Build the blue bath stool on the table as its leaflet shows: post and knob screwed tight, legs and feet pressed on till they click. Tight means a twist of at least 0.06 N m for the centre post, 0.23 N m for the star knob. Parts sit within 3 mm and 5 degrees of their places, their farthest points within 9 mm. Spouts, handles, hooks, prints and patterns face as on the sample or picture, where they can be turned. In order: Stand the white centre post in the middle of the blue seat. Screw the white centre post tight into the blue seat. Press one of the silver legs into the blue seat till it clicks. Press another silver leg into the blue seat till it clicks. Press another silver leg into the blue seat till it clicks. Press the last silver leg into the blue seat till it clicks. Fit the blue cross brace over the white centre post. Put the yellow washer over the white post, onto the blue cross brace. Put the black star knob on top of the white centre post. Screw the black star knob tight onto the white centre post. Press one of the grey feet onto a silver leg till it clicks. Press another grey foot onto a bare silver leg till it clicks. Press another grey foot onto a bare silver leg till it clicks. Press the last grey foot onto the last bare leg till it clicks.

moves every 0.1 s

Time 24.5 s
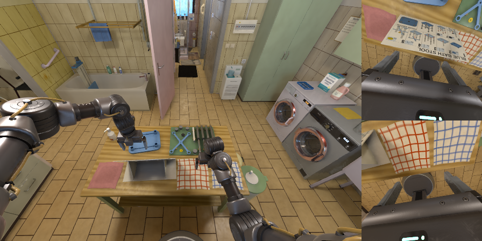C545 R535682335500600501600500505110e555642261 L435658351500600500600500505110e395564314

hold
R501499501501499500500
R503495507503496498500
R506489516506491495500
R510480527511485491500
R513472536515478487500
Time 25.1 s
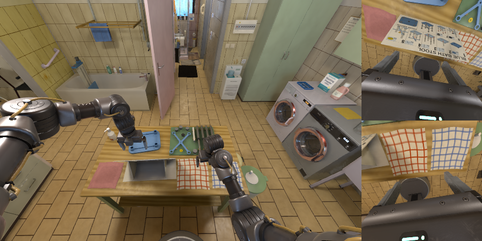C545 R537678341505599509598493516110e559642265 L435658351500600500600500505110e395564314

R515463544518472483500
R516457547519467478500
R517454545519463474500
R519453541518459470500
R521456535515457466500
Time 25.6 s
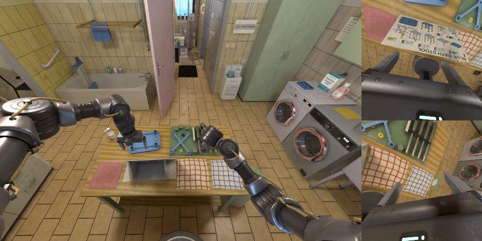C545 R545658361526584547565449556110e580633281 L435658351500600500600500505110e395564314

R525462526511457463500
R532469518507458459500
R540479509502460458500
R549488500497465458500
R558495491492470459500
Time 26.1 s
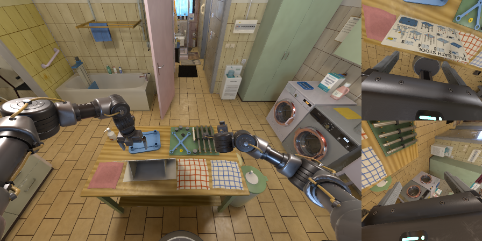C545 R559645369531560574484427567110e610609293 L435658351500600500600500505110e395564314

R565499484489474461500
R569502479487479464500
R569503475486484469500
R565504473485488474500
R557504474486492479500
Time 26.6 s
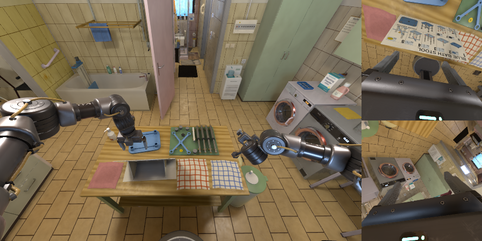C545 R593645358537555575423473558110e632586289 L435658351500600500600500505110e394564314

R546503477489495483500
R533502481492497488500e513486491
R519501489495498494500e507489496
Re503494499
R503501500499500499500
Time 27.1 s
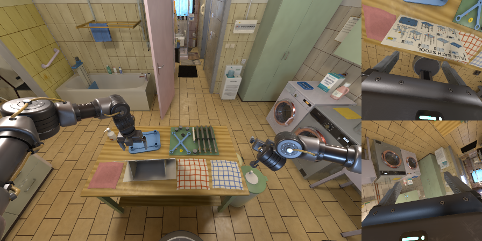C545 R608646351543557570417494555110e638579284 L435658351500600500600500505110e394564314

hold
hold
hold
B502500504
B506500513
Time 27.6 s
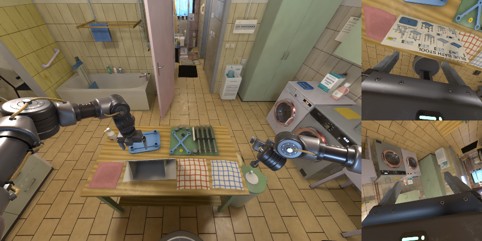C545 R608646351543557570417495555110e638579284 L435658352500600500600500505110e394564314

R499500501 B513500527
R497500503 L498501501 B520501541
L497502502 B526501553
B530502561
R498501502 L498501501 B533502568
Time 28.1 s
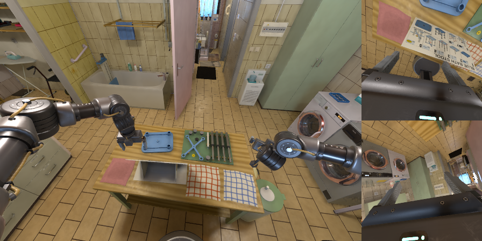C545 R607646351543557570417494555110e638580284 L434658351500600500600500505110e394564314

L498500499 B535502573
R499499499 B537503576
B537503576
B537503574
B534502567
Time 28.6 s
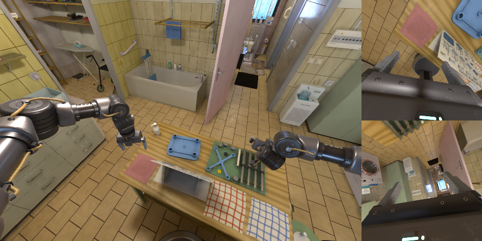C545 R607646351543557570417495555110e638581284 L434658351500600500600500505110e394564313

B530502561
B525501551
R501498496 L501498497 B520501541
L502498498 B514501529
B507501515
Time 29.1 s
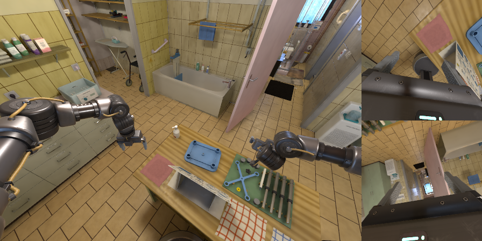C545 R608646351543557570417495556110e638581283 L434658351500600500600500505110e394564313

R502500497 L503499499
R503499497
hold
hold
hold
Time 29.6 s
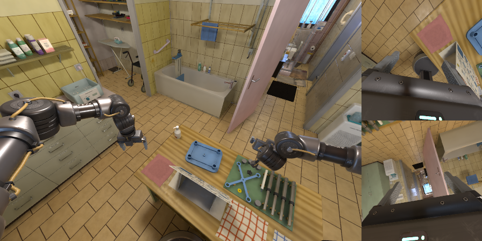C545 R608646351543557570417494555110e638580284 L435658351500600500600500505110e394564314

hold
hold
hold
hold
R500501500 L500501500
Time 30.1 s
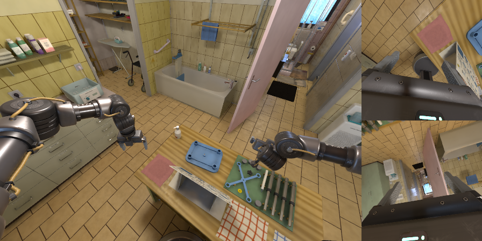C545 R608646351543557570417495555110e638580284 L435658351500600500600500505110e394564314

R499505500e500505500 L500505500e500505500
R499510501e500512499 L499511500e500511500
R500517500e500519499 L500517500e500517500
R501521500e500520501 L500521500e500521500
R501526500e500517504 L501526500e501525500
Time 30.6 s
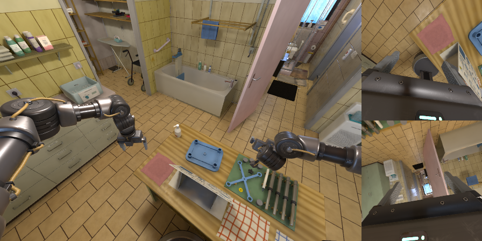C545 R608646351543557570417495556110e638581284 L435659351500600500600500505110e395565314

R500529500e499515506 L500529500e501527500
R500528500e499517505 L499528500e501527500
R500525500e500522502 L499525500e500525500
R500525500e500524501 L500525500e500526500
R500525499e500525500 L500525500e500525500
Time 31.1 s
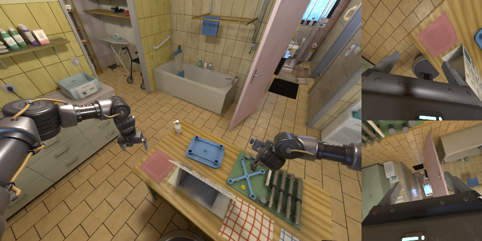C545 R608647351543557570417495556110e638577286 L435660351500600500600500505110e395565314

R500525499e500525500 L500525500e500525500
R500525500e500525500 L500524500e500525500
R500525500e500525500 L500524500e500525500
R500525500e500526499 L500525499e500525500
R500525500e500526499 L500525499e500525500
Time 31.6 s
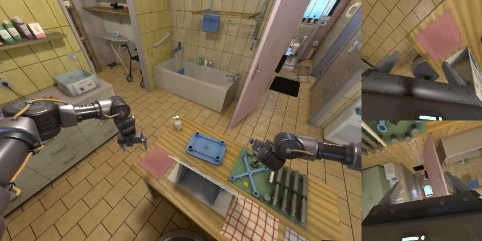C545 R608648351543557570417495556110e638578286 L435660351500600500600500505110e395566314

R500526500e500525500 L500526500e500526500
R500525500e500526500 L500525500e500526500
R500525500e500526499 L500525500e500525500
R500525500e500527498 L500524500e500525500
R500526499e500525500 L500526500e500526500
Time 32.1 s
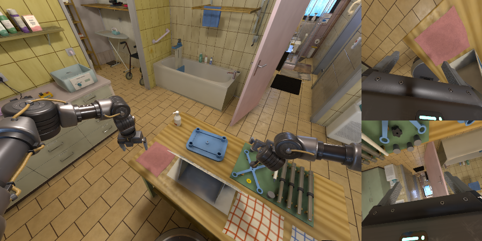C545 R608647351543557570417495555110e638577286 L435660351500600500600500505110e395565314

R500525499e500526500 L500525500e500525500
R500524500e500527499 L500525500e500525500
R500521500e501532495 L500521500e499523500
R500517500e501533493 L500517500e499520500
R500512500e501523495 L500511500e499513500
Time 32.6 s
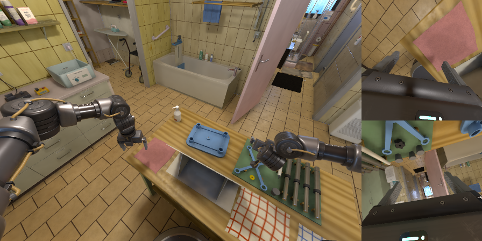C545 R608646351543557570417495555110e638579284 L435658351500600500600500505110e395564314

L500506499
hold
hold
hold
L500501500
hold
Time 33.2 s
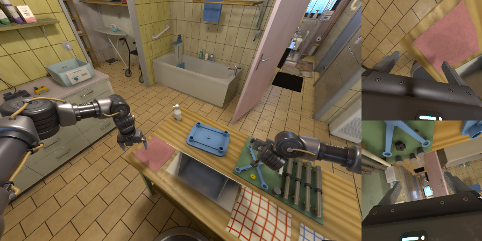C545 R608646351543557570417495555110e638580284 L435658351500600500600500505110e394564314

R501502497500500500460
R506506490499500500460e507483500
R511509483499500500460e510469501
R520515473495500502460e515464492
R527521465490501505460e519471481
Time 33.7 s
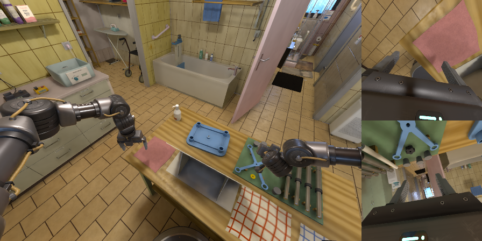C545 R613650343542560568417496556062e642570283 L435658351500600500600500505110e395564314

R536526463486501507460e522478468
R542528468484501508470
R545529478484501508500
R543528487486501507500
R536526496490500505500
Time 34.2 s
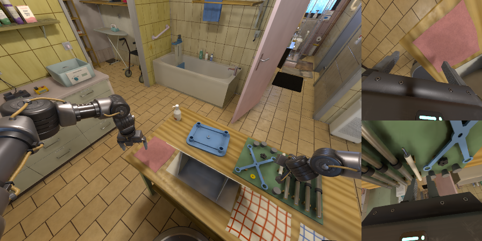C545 R631662332536578551418499558024e650564270 L435658351500600500600500505110e394564314

R525522502
R514515504498500501500
R506507503
hold
hold
hold
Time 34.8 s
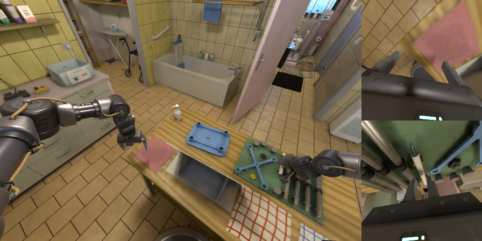C545 R638669333534581548418500558024e650565269 L435658351500600500600500505110e395564314

hold
R502508505
R505516510
R507519511500500499500
R507517511
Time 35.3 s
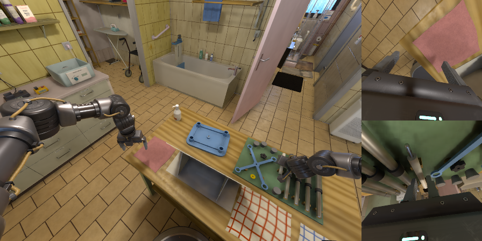C545 R640673336534581548418500558024e648567272 L435658351500600500600500505110e394564314

R507515509
R506513508
R504508504
hold
hold
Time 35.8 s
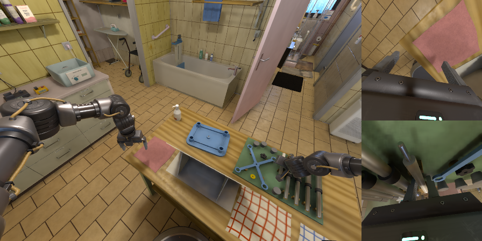C545 R642679339534581548418500558024e646571275 L435658351500600500600500505110e394564314

R500500500500500500476
hold
hold
hold
hold
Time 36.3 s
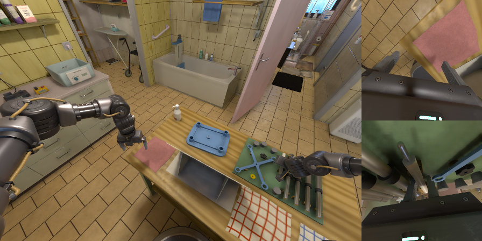C545 R642679339534581548418500558017e646571276 L435658351500600500600500505110e394564314

hold
hold
hold
R500498500
R500488500e503491498
R498477498
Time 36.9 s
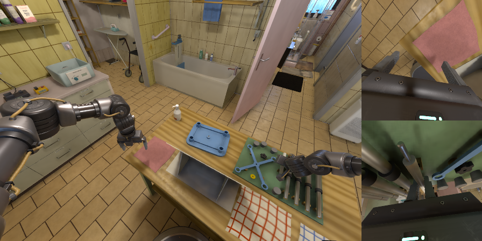C545 R642676339534581548418500558014e646569275 L435658351500600500600500505110e394564314

R487471492499502503500
R475471487498504507500
R465476491496507512500
R461482499494509515500
R459487507493510517500
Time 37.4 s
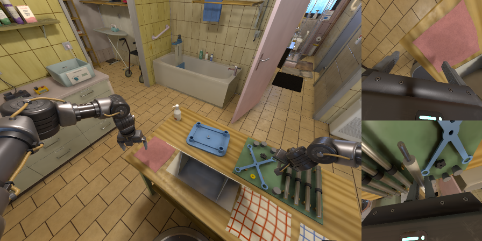C545 R628665336525588540425491566014e648563273 L435658351500600500600500505110e394564314

R460490512492510517500
R460491516492510518500e486492528
R460492517493510518500e486494526
R460492518493510518500
R461493519493510518500
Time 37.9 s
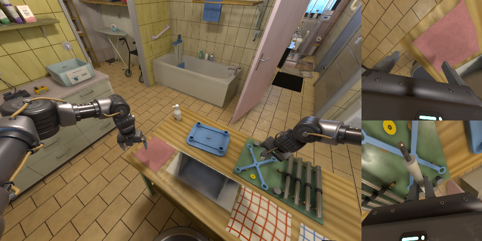C545 R611661343506596528440481577014e642561285 L435658351500600500600500505110e395564314

R461493520493510518500
R462493520493510518500
R462493520493510517500
R462492521493511518500
R462492521494510518500
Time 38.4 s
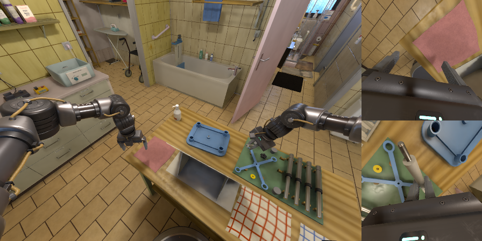C545 R591657354478596516463476590014e635562294 L435658351500600500600500505110e394564314

R462492522494510518500
R463492521494510517500e484505517
R463491522493510517500
R463490522493510518500
R462490523493510518500
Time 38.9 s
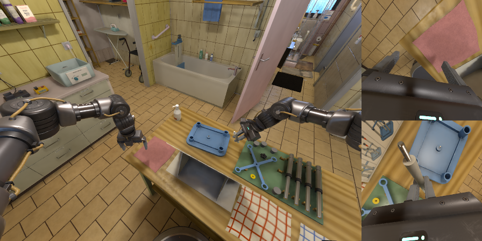C545 R573653364453588511486480597014e627565302 L435658351500600500600500505110e395564314

R463491523494510517500
R463491523494510517500
R464491523493511518500
R464491524493511518500
R464493525494511518500
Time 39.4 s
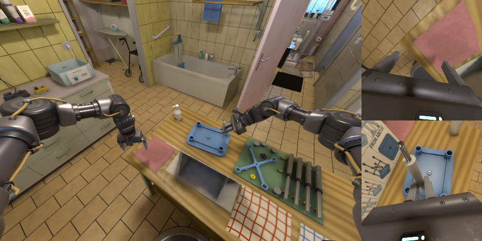C545 R555649376432572512508490599014e617573309 L435658351500600500600500505110e394564314

R465496524494510517500
R466501523495508514500
R469507521496506511500
R478514515498504506500
R489519508
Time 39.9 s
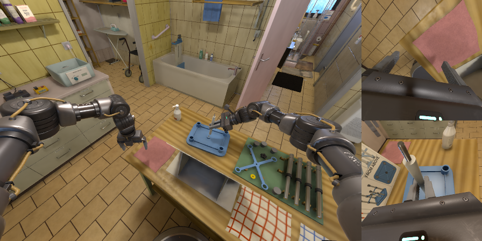C545 R542651385421559515519500598014e603582314 L435658351500600500600500505110e395564314

R497514502500501501500
R500507500
hold
hold
hold
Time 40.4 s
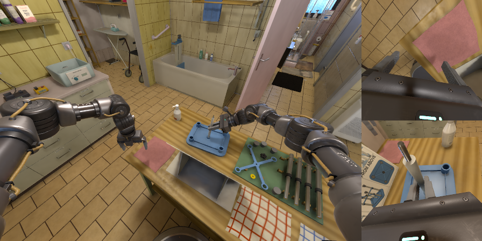C545 R541654386421559516520500598014e600584315 L435658351500600500600500505110e394564314

hold
R501502500
R501505500500500499500
R500507500
R500507500
R500506500
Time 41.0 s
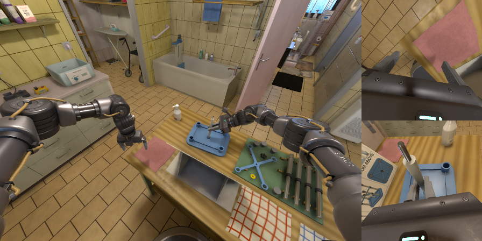C545 R541657386421559516520500598014e598585315 L435658351500600500600500505110e395564314

R501506500
hold
hold
hold
R500501500500500500519
hold
